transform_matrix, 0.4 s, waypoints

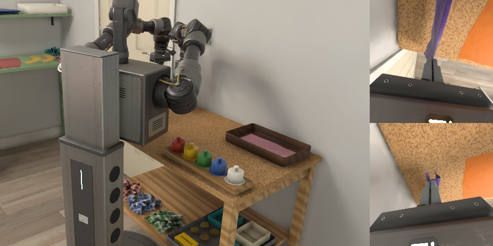R 597 11 166, 1 0 -100, -95 31 -1, 2. L 662 207 167, 0 1 -100, -95 31 0, 2. Base. Camera -1073 -882 687, 82 43 -36, 48 -87 6
right matrix: -0.310 -0.951 0.006 0.597 -0.951 0.310 0.001 0.011 -0.003 -0.006 -1.000 0.166; gripper: 0.002
left matrix: -0.312 -0.950 0.003 0.662 -0.950 0.312 0.008 0.207 -0.009 -0.001 -1.000 0.167; gripper: 0.002
base: 0.000 0.000 0.000

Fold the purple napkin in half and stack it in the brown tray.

right matrix: -0.148 -0.989 0.000 0.573 -0.989 0.148 -0.005 -0.013 0.005 0.000 -1.000 0.187; gripper: 0.005
left matrix: -0.143 -0.990 -0.003 0.603 -0.990 0.143 0.004 0.191 -0.003 0.003 -1.000 0.188; gripper: 0.000
